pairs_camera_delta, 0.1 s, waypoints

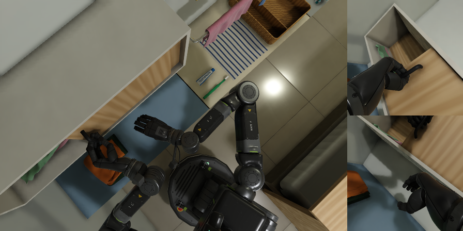R -128 56 956, -55 -12 82, -75 -37 -55, 44, tips 14 17 124, 21 76 125, 4 76 125, -13 77 122, -28 80 110. L -239 63 703, -40 -91 11, 92 -40 6, 0, tips 15 -48 121, 21 -55 124, 5 -53 123, -12 -53 122, -28 -62 109. Base. Camera 1179, 0 -12 -99

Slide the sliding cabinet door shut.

R: position x=+0 y=+1 z=-1 thumb thumb_x=+0 thumb_y=+0 thumb_z=+0 index index_x=+0 index_y=+0 index_z=+0 middle middle_x=+0 middle_y=-1 middle_z=+0 ring ring_x=+0 ring_y=+0 ring_z=+0 little little_x=+0 little_y=+0 little_z=+0 | L: position x=-9 y=+8 z=-2 rotation rx=-0.2 ry=+0.6 rz=+0.9 thumb thumb_x=+3 thumb_y=-19 thumb_z=-10 index index_x=-1 index_y=+14 index_z=-6 middle middle_x=+0 middle_y=+3 middle_z=-1 ring ring_x=+0 ring_y=+0 ring_z=+0 little little_x=+1 little_y=+2 little_z=+0 | base forward=+0 left=+0 turn_left=+0.0
